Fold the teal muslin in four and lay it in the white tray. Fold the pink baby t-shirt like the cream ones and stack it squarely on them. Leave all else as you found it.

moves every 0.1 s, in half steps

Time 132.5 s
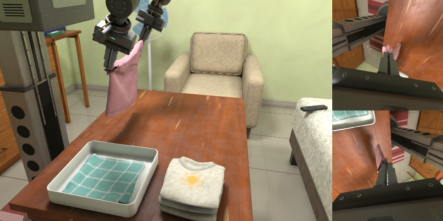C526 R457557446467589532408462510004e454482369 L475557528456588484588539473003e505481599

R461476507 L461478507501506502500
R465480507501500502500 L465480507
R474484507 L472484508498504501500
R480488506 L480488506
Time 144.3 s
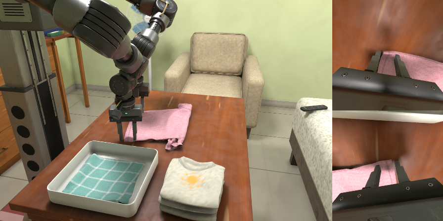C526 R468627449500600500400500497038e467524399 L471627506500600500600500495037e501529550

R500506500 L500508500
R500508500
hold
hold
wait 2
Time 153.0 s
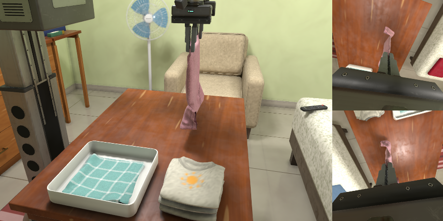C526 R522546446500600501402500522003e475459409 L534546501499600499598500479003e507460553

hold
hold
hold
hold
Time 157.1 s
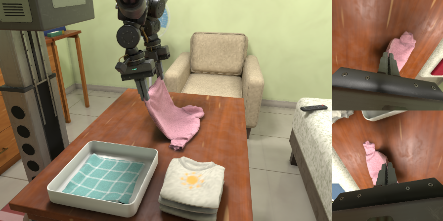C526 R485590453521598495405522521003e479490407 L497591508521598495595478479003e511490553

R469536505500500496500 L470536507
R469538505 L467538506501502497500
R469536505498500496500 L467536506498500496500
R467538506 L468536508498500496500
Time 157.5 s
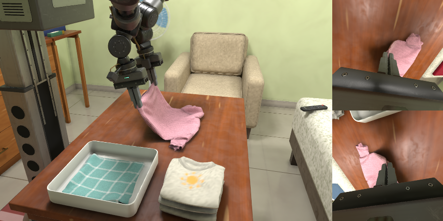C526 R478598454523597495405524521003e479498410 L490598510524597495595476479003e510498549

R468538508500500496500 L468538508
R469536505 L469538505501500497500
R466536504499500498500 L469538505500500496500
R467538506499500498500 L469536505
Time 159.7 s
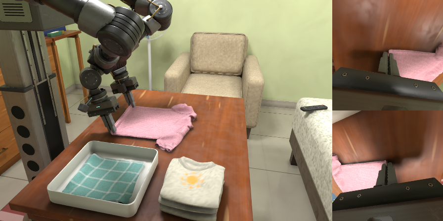C526 R453625460528596494407529520003e473530426 L465625515529596494593471479003e497530536

hold
hold
hold
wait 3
R500504500500500500514 L499504498500500500514
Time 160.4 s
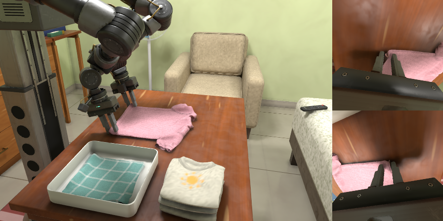C526 R453625460528596494407529520020e473530426 L465625515529596494593471479020e497530536

R497502499 L497502499
R493498499500500500516 L494498501500500500516
R488494502 L489494501
R484488504 L486488503
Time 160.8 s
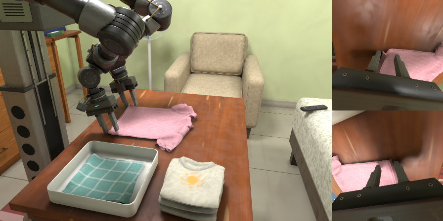C526 R451624460528596494407529520036e473530428 L464624515529596494593471479036e497530535

R481482503 L481482503
R487484500 L486484503
R494494501 L494494501
R500500500 L500500500
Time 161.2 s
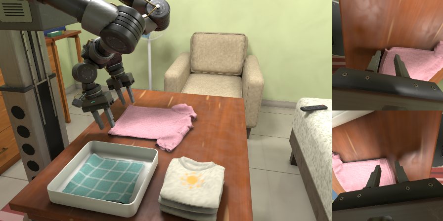C526 R448621460528596494407529520036e474530432 L461621516529596494593471479036e495529531

hold
hold
hold
R502496499499496503500 L499496498501504502500
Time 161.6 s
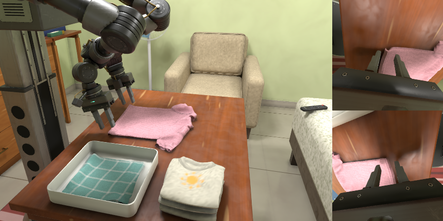C526 R448621460528596494407529520036e474529433 L461621516529596494593471479036e495529530

R503488496498490505500 L498488496503510505500
R505478497500484509500 L498480496506514508500
R506474494499480512497 L500476496507516510497
R515472490498476513500 L498474488508522511500
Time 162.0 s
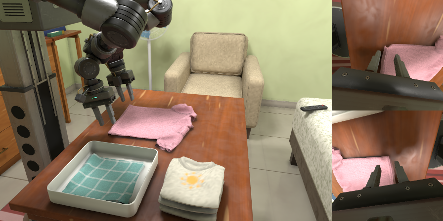C526 R449616460523597496403524510036e476524427 L460616515523597495592476469034e498525531

R522476486498472513500 L497476481508526511500
R533480485499472512500e505446429 L498482474506528511500
R538484482499472512500e499450430 L497488470506528511500
R543490482499472512500e489466424 L497492465506528511500
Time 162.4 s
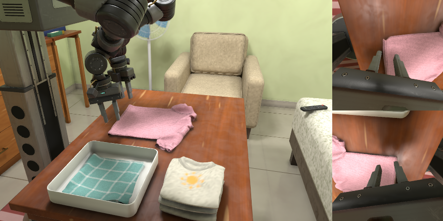C526 R455611456516599498402515490033e477515414 L460612510515599496586485451033e501519533

R546492480499474512500e480480424 L496494462505530509500
R547494477500474509500 L495496460505530509500
R549496476500474509500 L495496460504530507500
R550498478499474507500 L495498460504530507500e499476478
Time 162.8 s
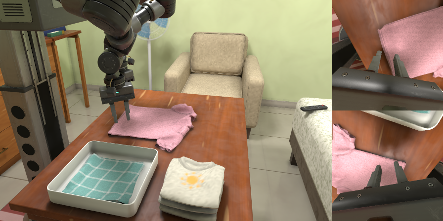C526 R465609452508600500405508471033e473511400 L459610502508600498573493433033e501516531

R546498480499474507500 L495500460502530508500
R544500481499476507500 L496502459501530506500
R544500481501476506500 L495502460501532506500
R542502480500476504500 L494502458500532504500
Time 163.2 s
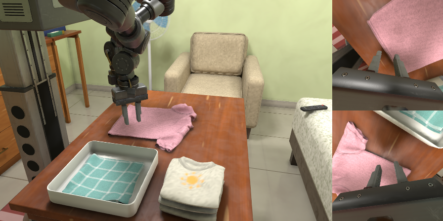C526 R474609448503600500410503456033e472507396 L458610495503600498559496419033e500514526

R540502481499478503500 L494502458500530504500
R538504482499480503500 L492504459500530504500
R536504483499480503500 L495506460499532503500e489500479
R535504486498480501500 L495506460499532503500e490508485
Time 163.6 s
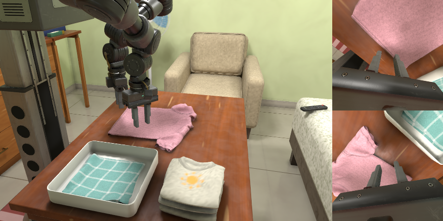C526 R483609444500600500419500441033e472505395 L456610485500600498536498407033e497514521

R535506486500480500500 L493506461499530503500e489508483
R534506487500480500500 L493508461498530501500e489498479
R530508484500480500500 L492508459496532502500e487494475
R531508486500480500500 L492510459496532502500e489502483
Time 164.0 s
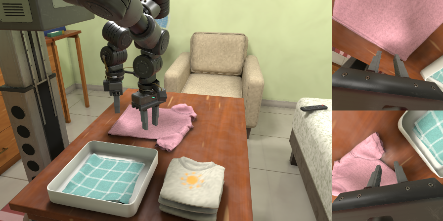C526 R490610441500600500429500429033e473504396 L455611476497600498514498401033e494516517

R531510486500482500500 L492510459496530502500e486514487
R534512487500482500500 L494512458496530502500e483512482
R531514486500482500500 L494514458496530502500e483510480
R529522487500484500500e498514501 L492520455496528502500e478520480
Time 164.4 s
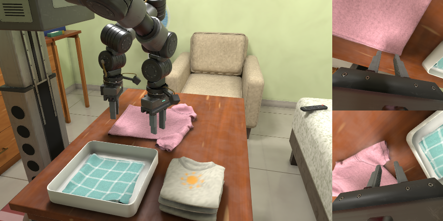C526 R497612438500600500439500420033e473504398 L453614467495600496491496400033e490519513

R527528486499486498500e496522502 L493524456497524499500e475520479
R517534489e498520505 L494528467497514499500e476524485
R510534497 L495526478e481528494
R504524500500500500500 L497518490500500500500e488520499
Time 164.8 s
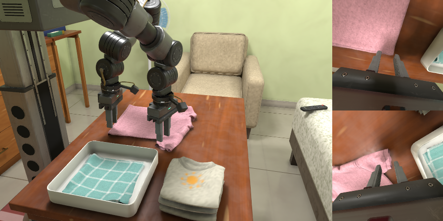C526 R501618436500600500445500417033e473509399 L452619460494600496480495402033e485526510

hold
hold
hold
R501506497 L499506498
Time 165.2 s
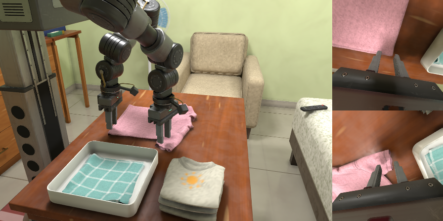C526 R501619436500600500445500417033e473510400 L452619460494600496480495402033e484527510

R503510496 L498510496498498501497
R504516495 L497516495498496501500
R508520494500498500500 L499522494498494501500
R508524494 L499524494498496501500
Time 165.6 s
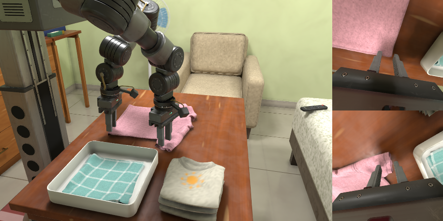C526 R502622435500600500445500417033e473512400 L451622459494600495483494402030e483529510

R504524495 L500524496497496499500e495520507
R502520499 L498520496e494522510
R501514502e495508496 L500516500e496516509
R501508502 Le500506504
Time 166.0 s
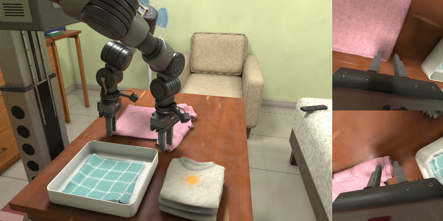C526 R503625434500600500445500416033e472515401 L451625458494600494484493402030e481534512

hold
hold
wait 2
R500504500 L498504501
R500506500 L499506498
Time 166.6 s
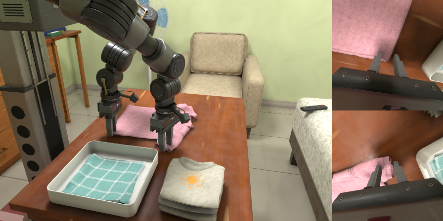C526 R503626434500600500445500416033e472516401 L451626458494600494484493402030e481534512

R500508500 L499508498
R500508500 L500508500
R500508500 L500508500
R500508500
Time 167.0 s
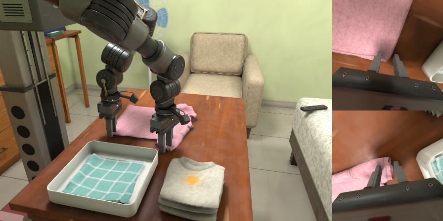C526 R502627434500600500445500416033e472517401 L451627458494600494484493402030e481534512

R500508500
R500508500
hold
L500508500
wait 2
R500508500501500502494 L500508500499500503496
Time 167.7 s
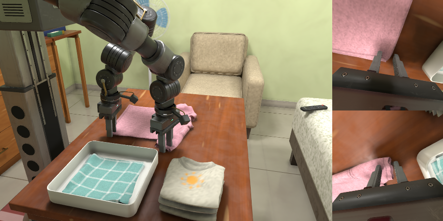C526 R503627434501600500445500416033e472517401 L451627458494600494484493401030e481534512

R501508502 L499508503
R502508504500500500490 L500508504500500500492
R502508504
R501508502499500503495 L502506504500500500496
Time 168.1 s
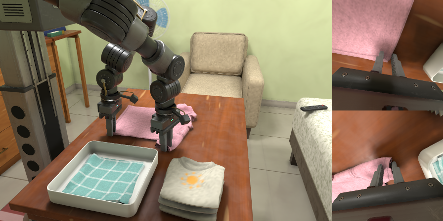C526 R503627435501600501445501416018e472517401 L451627459494600494484493402017e481535512

L502508504
R501508502498500501495 L502508504498500501495
R502508504 L503508505
R502508504500500500493 L503508505500500500494
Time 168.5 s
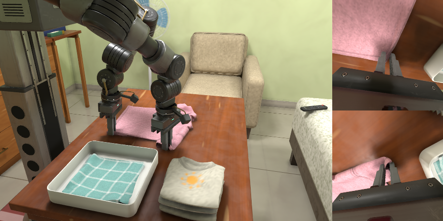C526 R503627436501600500445501416007e472517403 L451627460494600494484493402006e482535513

R502508504501500502493 L503508505500500500494
R501508502 L502508504
R502508504 L502508504
R503508505 L501508506
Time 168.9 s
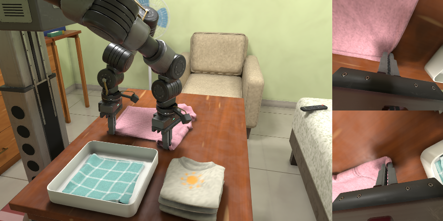C526 R504627436500600500445500416004e472517403 L452627460494600493484492402003e482535514

hold
R502508504 L503508505
hold
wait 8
R502502504 L502504504
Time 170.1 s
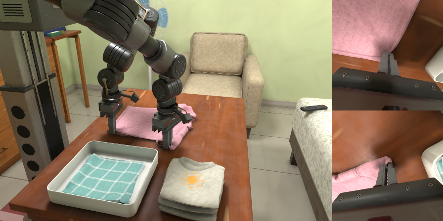C526 R504627436500600500445500417004e473517404 L452627461494600493484492402003e483535515

R501496506500498500500 L503500505500502500500
R502490508500496500500 L503494505498502501500
R502482508498494501500 L503488505496502500500
R502476512498492501500 L501486506496502500500
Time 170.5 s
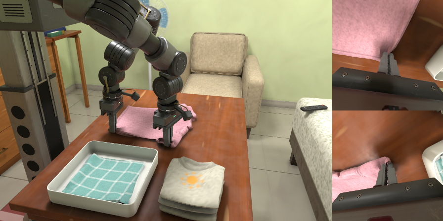C526 R504625438500600500447500415004e473515404 L452625462494599492483491402003e484534516

R502476517498492501500 L501486506496502500500
R503478519498492501500 L501488506494502501500
R503478519498490501500 L501490506494500501500
R504480520498490501500 L501492506495500503500
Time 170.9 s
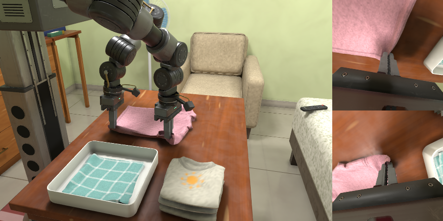C526 R505619441500600499453499412004e475511406 L452622463493599488482487403003e488533520

R504480520498490501500 L501492506495500503500
R505480522498488501500 L499492507494500501500
R505480522498488501500 L502494508494500501500
R503482523498488501500 L503494510492500502500
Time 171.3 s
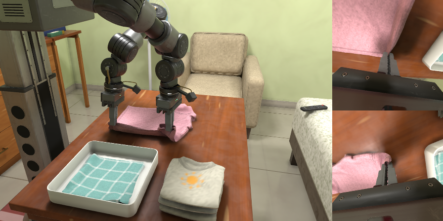C526 R506614446499600497460497408004e477508410 L452620465492598484482483403003e490533524

R504484525496488502500 L502494508492500502500
R507486526496488502500 L503496510492500502500
R507486526496488502500 L501496511494500501500
R505488527496488502500 L501496511493500499500
